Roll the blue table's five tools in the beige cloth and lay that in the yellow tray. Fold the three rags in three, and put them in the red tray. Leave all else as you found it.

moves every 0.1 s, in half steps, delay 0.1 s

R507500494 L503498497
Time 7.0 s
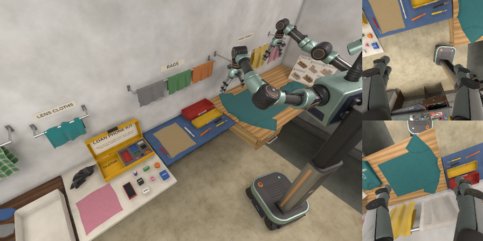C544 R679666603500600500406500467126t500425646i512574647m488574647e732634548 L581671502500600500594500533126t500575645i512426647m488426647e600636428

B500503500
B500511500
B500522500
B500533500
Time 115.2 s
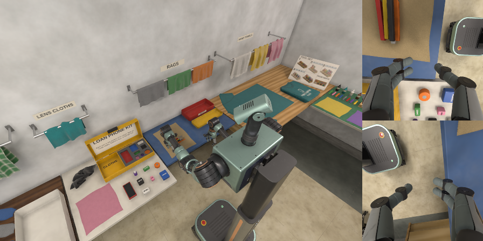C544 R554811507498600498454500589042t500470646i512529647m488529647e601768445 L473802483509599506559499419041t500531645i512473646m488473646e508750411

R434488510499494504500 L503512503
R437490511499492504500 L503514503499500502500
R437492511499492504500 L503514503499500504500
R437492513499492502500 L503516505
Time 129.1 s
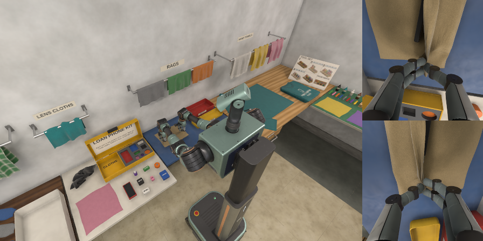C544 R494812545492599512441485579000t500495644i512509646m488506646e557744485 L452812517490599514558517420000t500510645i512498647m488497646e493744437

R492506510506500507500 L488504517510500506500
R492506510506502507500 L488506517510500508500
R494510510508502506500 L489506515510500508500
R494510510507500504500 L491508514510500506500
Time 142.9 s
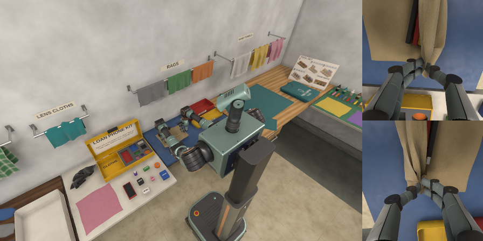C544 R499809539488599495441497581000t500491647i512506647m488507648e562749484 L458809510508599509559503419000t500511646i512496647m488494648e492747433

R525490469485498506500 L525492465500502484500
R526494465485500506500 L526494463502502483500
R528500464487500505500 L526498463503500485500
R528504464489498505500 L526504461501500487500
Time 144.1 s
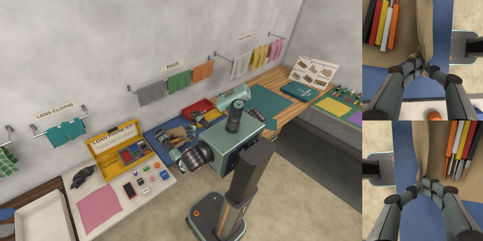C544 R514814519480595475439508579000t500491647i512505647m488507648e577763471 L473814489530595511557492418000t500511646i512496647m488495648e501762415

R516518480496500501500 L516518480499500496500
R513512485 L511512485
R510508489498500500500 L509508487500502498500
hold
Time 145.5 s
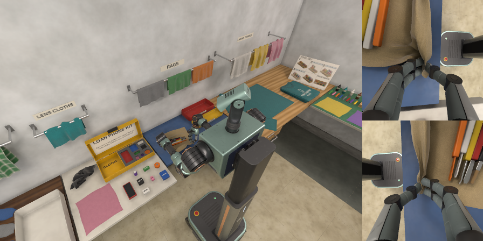C544 R517818514480594472439510578000t500491647i512505647m488507648e580765469 L478818483534594510555489418000t500511646i512496647m488495648e503765411

L516500480499502496500
R501500496 L516500480497502497500
L515500478497502497500
L514500482499502496500
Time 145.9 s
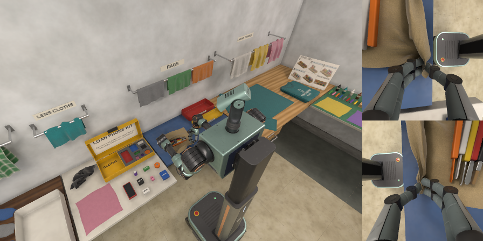C544 R517818514480594472439510578000t500491647i512505647m488507648e580765468 L481818478537593508554486417000t500511646i512496647m488495648e505766409

R500498498 L513498485499502496500
L509500487
L506500490500500498500
R501498498 L505498495
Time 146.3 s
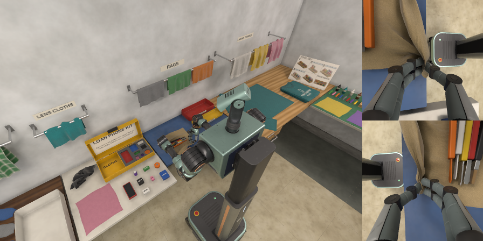C544 R517818514480594472439510578000t500491647i512505647m488507648e579765468 L483819476538592507553484417000t500511646i512496647m488495648e506767407

hold
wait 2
Rt500517491i500490494m500486493 Lt500485493i500510495m500512494
Rt500502496i500503498m500500497 Lt500498497i500497498m500498498
Rt500486499i500518500m500515499 Lt500513499i500483499m500483499
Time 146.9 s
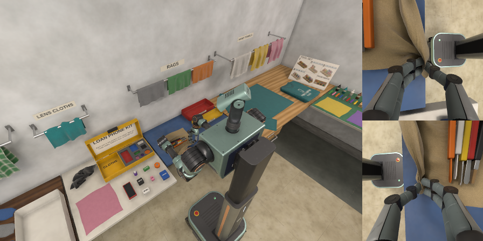C544 R517818514480594472439510578000t500490645i512507646m488508647e579765468 L483819476538592507553484417000t500511645i512494646m488493647e506767407

Rt500480500i500519500m500518499 Lt500518500i500479500m500482499
Rt500481501i500519501m500519500 Lt500518501i500480501m500480500
Rt500490500i500511500m500511500 Lt500509500m500488500
Rt500497500i500505500m500505500 Lt500503500m500494500
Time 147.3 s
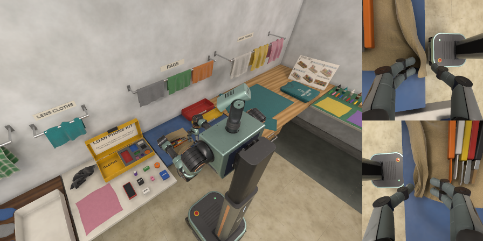C544 R517818514480594472438510578040t500471646i512527647m488527647e579765468 L483819476538592507553484417039t500529645i512473647m488473646e506767407

hold
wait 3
R501496498 L500496498
R501494498 L500494498m500499501
R501494498 L502492500
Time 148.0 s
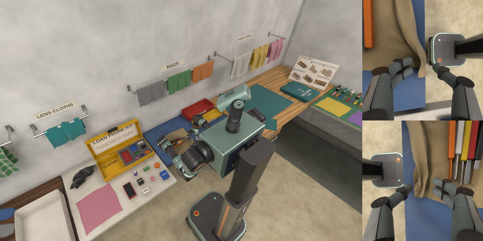C544 R517818514480594473439510578040t500471646i512528647m488528647e579765468 L483818476538592507553484417040t500529646i512472647m488472646e506767407

R500494500 L502494500
R500494500 L501494498
R501494498 L501494498
R501496498
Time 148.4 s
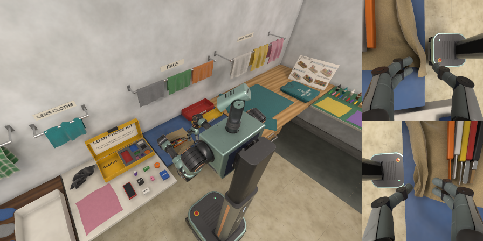C544 R517817514480594472438510578040t500471646i512528647m488528647e579765468 L483817476538592507553484417040t500529646i512472647m488472647e506767407

hold
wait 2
R502492500 L500492498
R504486501 L497482497
R505476503 L493470498
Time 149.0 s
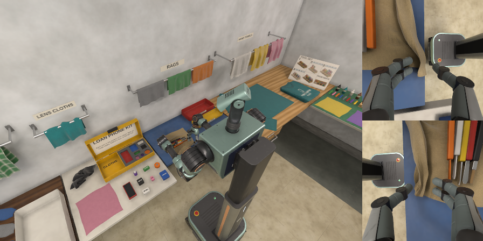C544 R517816514480594472438510578040t500471646i512528647m488528647e579765468 L483816476539592507553484417040t500529646i512472647m488472647e506767407

R505470505 L490464500500498502500
R503462512504502499500 L482460509502498508500
R500460518508502498500 L474460519503498514500
R494464526510502498500 L470466530504496516500
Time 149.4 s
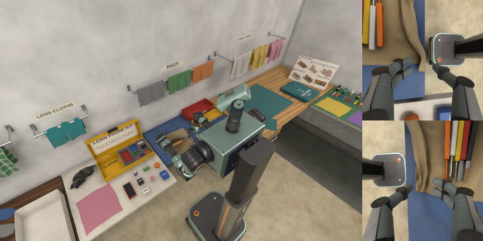C544 R518809517480595475439508579040t500471646i512528647m488528647e579764469 L479808478534594509555488417040t500529646i512472647m488472647e505766409

R489472531512502497500 L466474539503496514500
R486478534509502496500 L465482541503498512500
R482484535508502498500 L463486544503498512500
R482488535508502498500 L463490544502498510500
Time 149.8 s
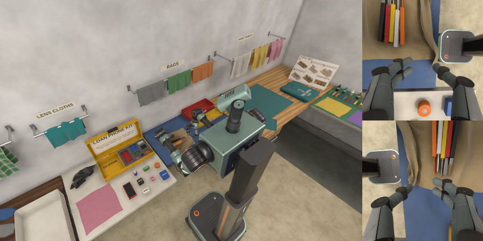C544 R515804524482597482441504580040t500471646i512528647m488528647e575761474 L471804487525596512558495418040t500529646i512472647m488472647e501762416

R483490533508500498500 L467492543502498508500
R484492529506500499500 L470494538502498508500
R485494524506502499500 L475496533502498508500
R490496517 L483496525
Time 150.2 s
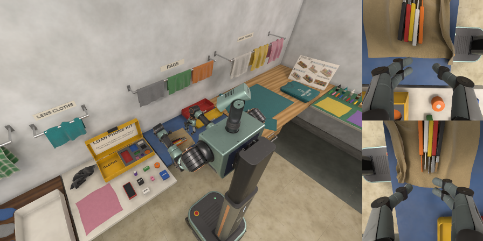C544 R511803531483598486441501581040t500471646i512528647m488528647e571758478 L464803495520597513559499419040t500529646i512472647m488472647e497758422

R492498510 L489496515
R497498505 L496498507500500502500
L498498500
hold
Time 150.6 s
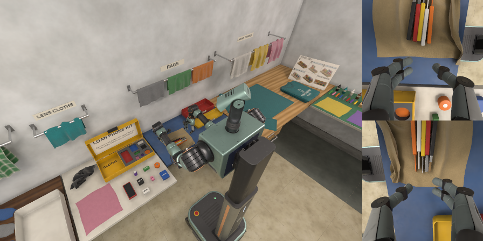C544 R510803533483598487442501581040t500471646i512528647m488528647e571757479 L462803498518597513559499419040t500529646i512472647m488472647e495756424

hold
B500500501
R502498500 B500500509
B500500525
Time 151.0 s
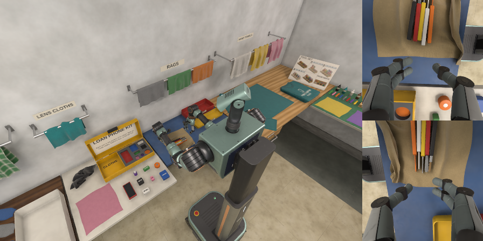C544 R509803532483598487441501581040t500471646i512528647m488528647e570757479 L462803497518598513560500420040t500529646i512472647m488472647e495756423

B500500542
R499498496502500500500 B500500556
B500500565
B500500570
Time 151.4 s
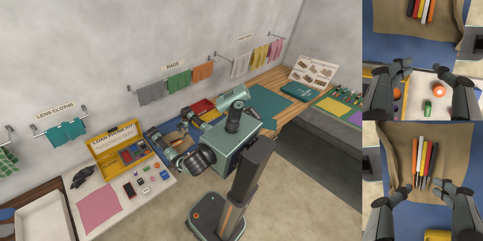C544 R490803522486598485430500571040t500471646i512528647m488528647e558757478 L448803480516598515571500429040t500529646i512472647m488472647e493756412

B500500567
B500500559
B500500545
B500500531
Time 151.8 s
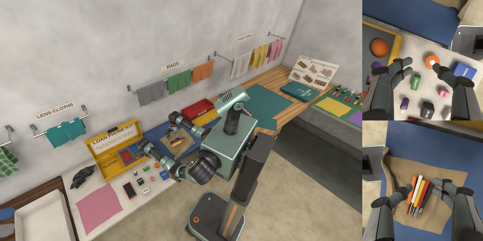C544 R469803505489598483418500557040t500471646i512528647m488528647e545757475 L436803456513597518583500444040t500529646i512472647m488472647e492756398

hold
L502498501
hold
hold
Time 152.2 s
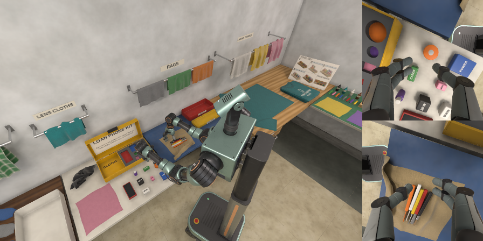C544 R468803504489598483417500556040t500471646i512528647m488528647e544757474 L436803455513597518583500444040t500529646i512472647m488472647e492756397

hold
hold
R507498502502504500500t500505500i500495500m500495500
R512498507503508497500
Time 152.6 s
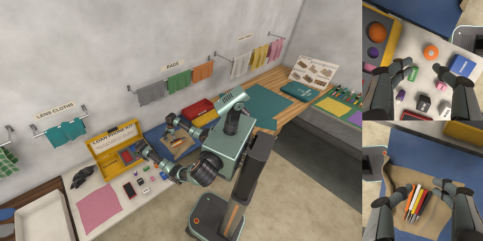C544 R469803504489598484418500558036t500473646i512526647m488526647e544757474 L435803455513597518583500444040t500529646i512472647m488472647e492756397

R519500510507512494500t500505500i500495500m500495500
R522502515509516494500t500505500i500495500m500495500
R529508520510522491500t500502500i500499500m500498500
R537514524512526491500t500507498i500495499m500495499
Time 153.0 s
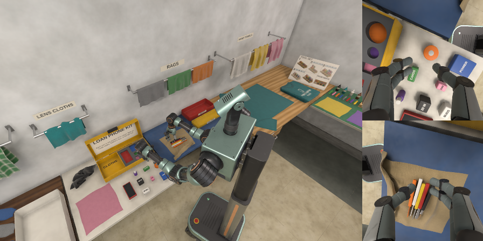C544 R474805508493599491427500568026t500478646i512521647m488521647e546759473 L436803455513597518583500444040t500529646i512472647m488472647e492756397

R541520523512528491500t500503499i500498499m500498499
R541522523510528491500t500507498i500495499m500495499
R537526518508526492500t500500501i500499500m500499500
R531526511504520493500t500503499i500497499m500497499
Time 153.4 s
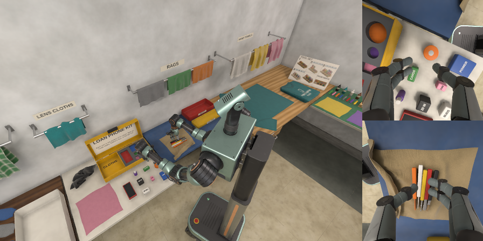C544 R481809513497600499440499580017t500483644i512518646m488517646e551762473 L436803455513597518583500444040t500529646i512472647m488472647e492756397

R524520505503514495500t500497501i500501501m500502501
R517514502501510498500t500497501
R510508500501506498500m500502501
hold
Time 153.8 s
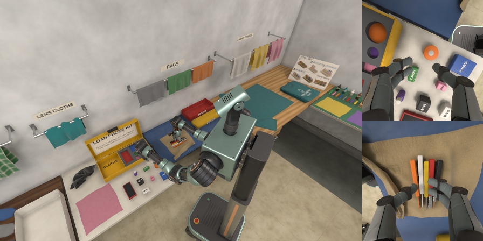C544 R485813514500600500446500584021t500481645i512519647m488519646e553763472 L436803455513597518583500444040t500529646i512472647m488472647e492756397

hold
R500500500498500499500
R502502501495500497500
R502504501493500496500
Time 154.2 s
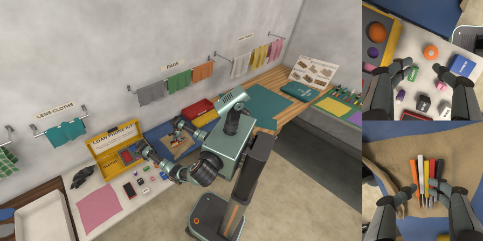C544 R485814514502600498447503584022t500480645i512519647m488519646e552763473 L436803455513597518583500444040t500529646i512472647m488472647e492756397

R502506501490502494500
R500508502490502492500
R502508501490502492500
R502506501492500494500
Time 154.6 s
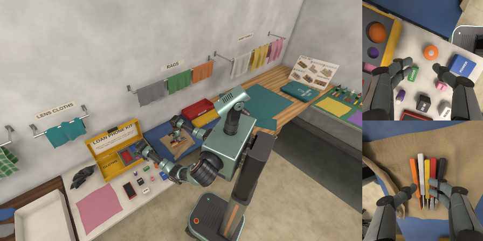C544 R485816514507599491448512585022t500480645i512519647m488519646e550760478 L435803455513597518583500444040t500529646i512472647m488472647e492756397

R504504501495500497500
R502500500498500499500
hold
hold
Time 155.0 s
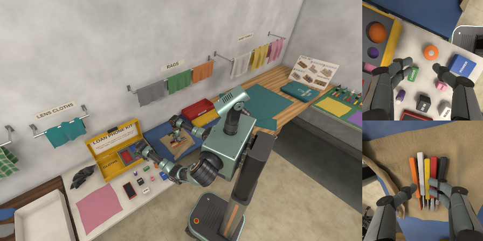C544 R485816514508599489448514584022t500480645i512519647m488519646e549759479 L436803455513597518583500444040t500529646i512472647m488472647e492756397

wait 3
R502500500
R502502500
R502504500
R501502498
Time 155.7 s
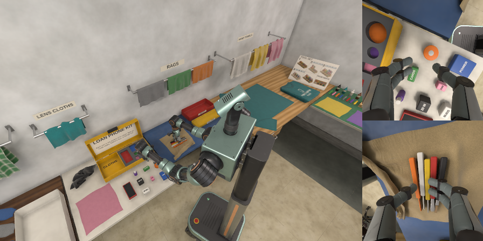C544 R486817514508599489448514584022t500480645i512518646m488519646e549759479 L436803455513597518583500444040t500529646i512472647m488472647e492756397

R501502498
R501498498i500501500
hold
hold
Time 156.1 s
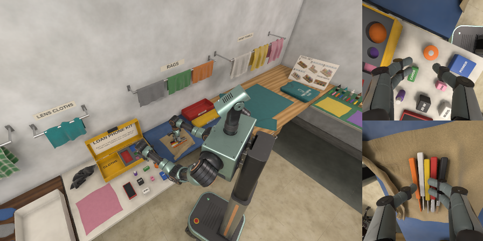C544 R486817514508599489448514584022t500480646i512519646m488519646e549759479 L436803455513597518583500444040t500529646i512472647m488472647e492756397

hold
hold
hold
hold
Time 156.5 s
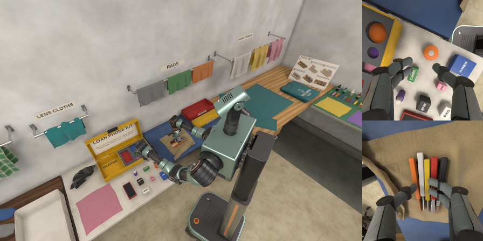C544 R486817514508599489448514584022t500480646i512519646m488519646e549759479 L436803455513597518583500444040t500529646i512472647m488472647e492756397

R500498502
R497500505
R496500507i500501501
R494500508
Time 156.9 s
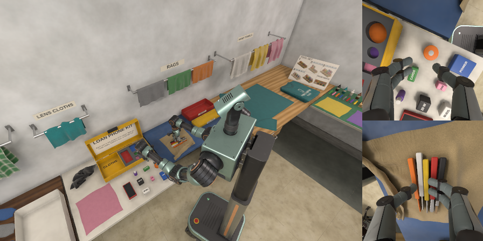C544 R485817515508599489448514584021t500480646i512518646m488518646e548759480 L436803455513597518583500444040t500529646i512472647m488472647e492756397

R494500510
R494500510
R496500509
R496500509i500503501
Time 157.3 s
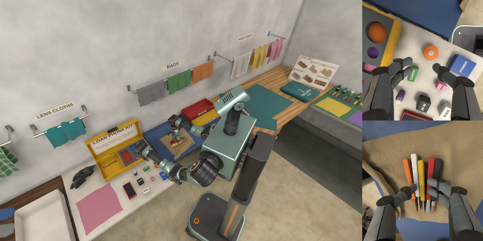C544 R483817517508599489448514584021t500480646i512517646m488518646e547757482 L436803455513597518583500444040t500529646i512472647m488472647e492756397

R496500509i500504501
R494500510
R496500507m500501501
R498500507i500505501
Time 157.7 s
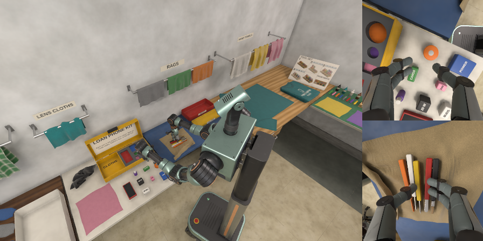C544 R482817519508599489448514584021t500480646i512518646m488518646e545755484 L436803455513597518583500444040t500529646i512472647m488472647e492756397

Rm500502501
hold
Ri500503501
hold
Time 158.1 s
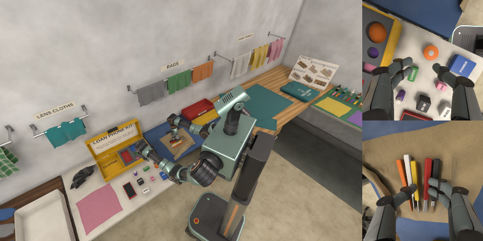C544 R482817520508599489448513584022t500480646i512520646m488519647e545755484 L436803455513597518583500444040t500529646i512472647m488472647e492756397

Rm500502500
R502498500t500494500i500509501m500508500
Rt500493500i500511501m500511500
R502498500i500511501m500509500
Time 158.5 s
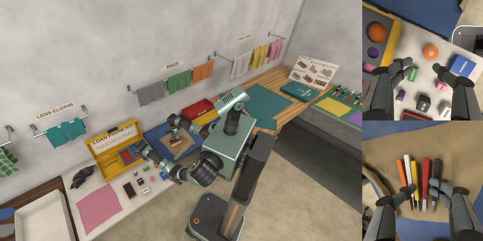C544 R481817520508599489448514584034t500475646i512525647m488526647e545755484 L436803455513597518583500444040t500529646i512472647m488472647e492756397

R502496500i500508500m500504500
R502494500502502501500i500506500m500502500
R499492502505502505500m500499500
R497494503508502506500i500498500m500498500
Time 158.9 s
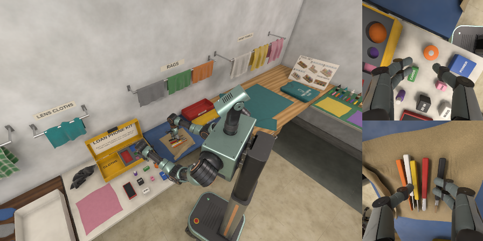C544 R481816520507599491449511585040t500473646i512532647m488528647e545756484 L435803455513597518583499444040t500529646i512472647m488472647e492756397

R495494505508502506500i500495500
R496496507508502506500
R494498508507500504500i500496500
R496500507507500504500
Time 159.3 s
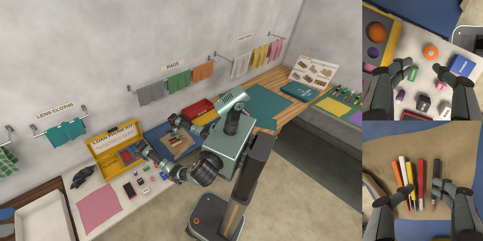C544 R480816522503600496449505586037t500473646i512527647m488526647e546757482 L436803455513597518583500444040t500529646i512472647m488472647e492756397

R495498505
R497500503503502503500
R497498503503502503500
R500498502502500501500
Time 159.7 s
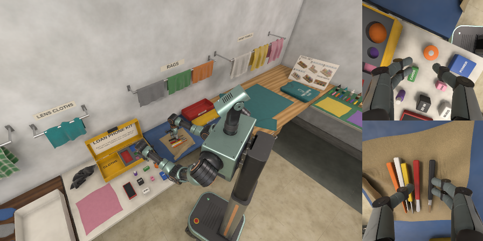C544 R478816523500600499450501586036t500473646i512526647m488526647e547757482 L436803455513597518583500444040t500529646i512472647m488472647e492756397

hold
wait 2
R500500498
R501504498
R502508500
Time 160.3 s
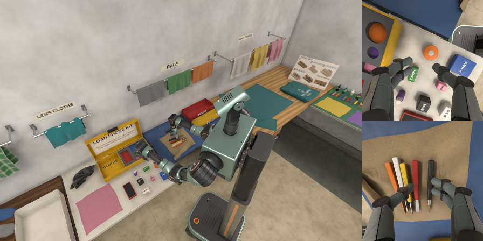C544 R478817523500600499449501586036t500473646i512526647m488526647e546757482 L436803455513597518583500444040t500529646i512472647m488472647e492756397

R502508500
R502508500
R501508498
R501508498
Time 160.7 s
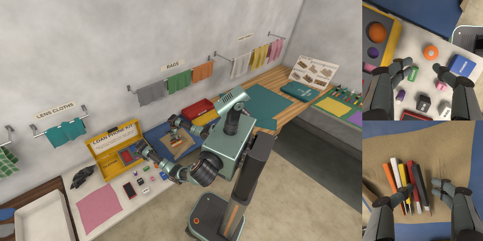C544 R478818524500600499449501586036t500473645i512526647m488526647e546757482 L436803455513597518583500444040t500529646i512472647m488472647e492756397

R502496500
R502496500
Rt500499500
hold
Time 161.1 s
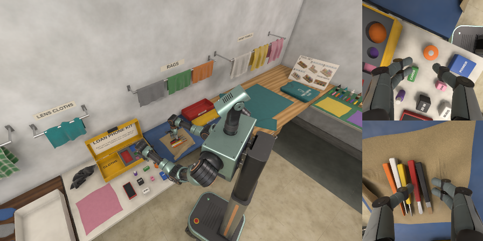C544 R478818524500600499449501586036t500473645i512526647m488526647e546757482 L435803455513597518583499444040t500529646i512472647m488472647e492756397

hold
hold
hold
hold
